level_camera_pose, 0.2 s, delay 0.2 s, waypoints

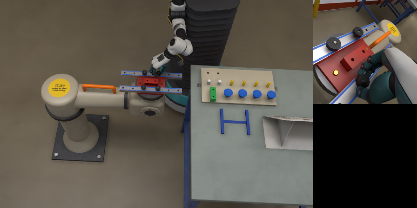R 51 1615 1068, 0 100 -1, -95 0 -33, 21, tips 14 29 124, 25 63 126, 7 67 126, -10 43 56, -22 42 51. Base. Camera 2524, 2 88 47, 100 -2 0
R513904517500600499405500467021t500500500i500500500m500500500r500500500l500500500 B500500500

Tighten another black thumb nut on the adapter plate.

R513904517500600500400500508006t508518495i497488496m499489496l501499501
